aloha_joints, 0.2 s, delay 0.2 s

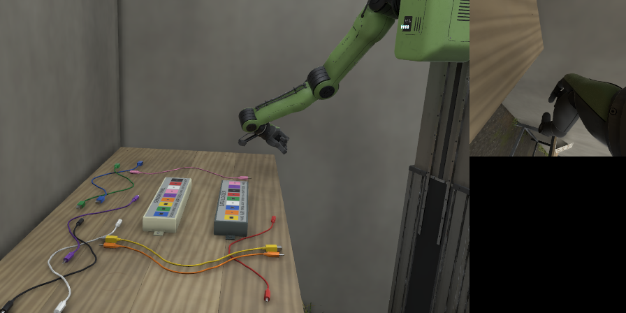R joints 11 34 45 -113 77, 190 -500 87, -68 39 -62, -50 -87 0, 14, tips 17 26 106, 17 68 108, 6 43 74, -10 40 66. Torso joints 933. Base. Camera 1054 1016 543, -38 -89 -27, -92 38 4
[0.200, 0.586, 0.781, -1.966, 1.339, 0.15, 0.017, 0.026, 0.106, 0.017, 0.068, 0.108, 0.006, 0.043, 0.074, -0.010, 0.040, 0.066, 0.933, 0.000, 0.000, 0.000]

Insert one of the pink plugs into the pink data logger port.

[0.198, 0.586, 0.784, -1.967, 1.338, 0.15, 0.017, 0.027, 0.106, 0.017, 0.068, 0.108, 0.006, 0.043, 0.074, -0.010, 0.040, 0.067, 0.933, 0.105, 0.004, 0.086]
